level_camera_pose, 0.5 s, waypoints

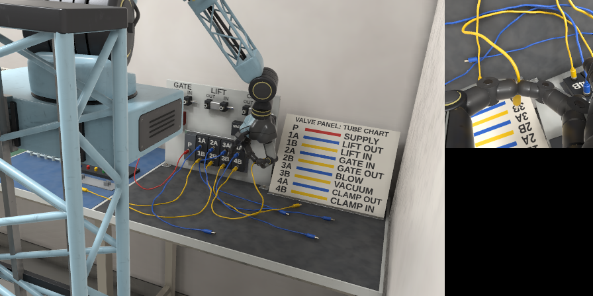R 146 515 1285, 4 97 23, -65 -15 74, 0, tips 0 -13 158, 30 95 176, 0 6 161, -30 95 176. Camera 1528, 2 34 94, 100 -6 0
R536629571504597523435485574000t500500500i500500500m500500500r500500500

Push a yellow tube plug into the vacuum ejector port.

R514619591490598519409483539000t500514490m500476482r500501500
